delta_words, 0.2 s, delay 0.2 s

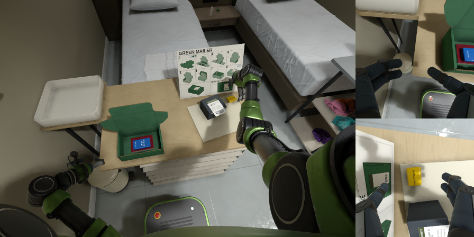R 357 774 674, 11 99 4, 37 0 -93, 110, tips 0 -64 145, 12 63 147, -12 63 147. L -405 738 230, -18 76 62, 98 7 21, 46, tips 0 33 130, 12 -31 130, -12 -31 131. Base. Head -10 58. Camera 864, 0 85 53, 100 0 0

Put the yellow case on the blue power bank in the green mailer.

R left 1 down 15 away 2 close 24t500514500i500488500m500487500 L right 0 open 1t500500500i500500500m500500500 B500500500 E501500
